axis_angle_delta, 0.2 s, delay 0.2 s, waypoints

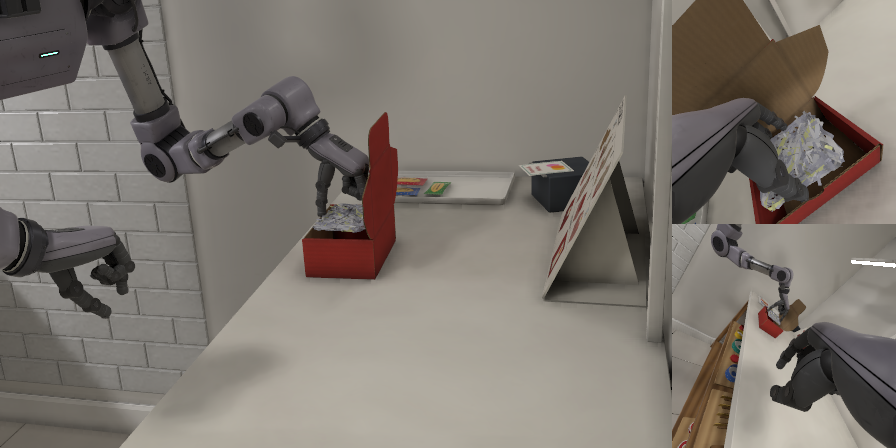R 476 -199 161, 13 37 -92, -2 93 37, 13, tips 15 27 124, 22 66 125, 5 44 74, -11 40 66, -27 38 59. L 442 356 89, -1 0 -100, -97 -24 0, 58, tips 15 2 125, 25 -96 127, 5 -45 63, -12 -43 56, -28 -40 51. Base. Camera 1304 -820 588, -57 75 -34, 81 58 -8

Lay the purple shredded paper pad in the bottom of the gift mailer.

right position: -0.1 -0.1 0.0; rotation: 0.42 0.78 0.46 0.6; thumb: 0.0 -0.1 0.0; index: 0.0 0.0 0.0; middle: 0.0 0.0 0.0; ring: 0.0 0.0 0.0; little: 0.0 0.0 0.0
left position: 0.4 0.3 -4.5; rotation: 0.03 -0.46 0.89 0.7; gripper: 4.2; thumb: 0.0 -0.6 0.1; index: -0.1 0.5 0.1; middle: 0.0 0.1 0.1; ring: 0.0 0.0 0.0; little: 0.0 0.1 0.1
base: 0.0 0.1 0.0
